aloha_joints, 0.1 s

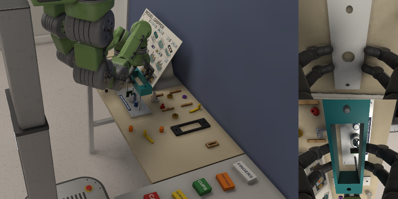R joints -45 4 38 64 128 136 -6, 404 122 135, 1 -2 -100, -100 0 -1, 53, tips 18 -35 141, 18 34 139, -18 34 139, -18 -35 139. L joints 25 -4 9 89 142 115 29, 396 342 4, 0 0 -100, -2 100 0, 49, tips 18 33 133, 18 -33 133, -18 -32 133, -18 32 133. Torso joints 816. Base. Camera -191 -1096 1050, 38 70 -60, 90 -43 8
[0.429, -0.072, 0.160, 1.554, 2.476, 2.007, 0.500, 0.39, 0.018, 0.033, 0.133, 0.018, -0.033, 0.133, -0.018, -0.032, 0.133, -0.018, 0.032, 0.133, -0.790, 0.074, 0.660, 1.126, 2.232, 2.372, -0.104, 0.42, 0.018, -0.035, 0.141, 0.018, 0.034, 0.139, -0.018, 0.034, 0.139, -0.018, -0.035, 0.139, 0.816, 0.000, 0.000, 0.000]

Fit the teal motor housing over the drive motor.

[0.430, -0.069, 0.155, 1.547, 2.480, 1.997, 0.504, 0.27, 0.018, 0.024, 0.130, 0.018, -0.018, 0.128, -0.018, -0.019, 0.129, -0.018, 0.019, 0.128, -0.823, 0.031, 0.681, 1.154, 2.207, 2.399, -0.092, 0.30, 0.018, -0.026, 0.139, 0.018, 0.020, 0.136, -0.018, 0.021, 0.135, -0.018, -0.020, 0.135, 0.816, 0.000, 0.000, 0.000]
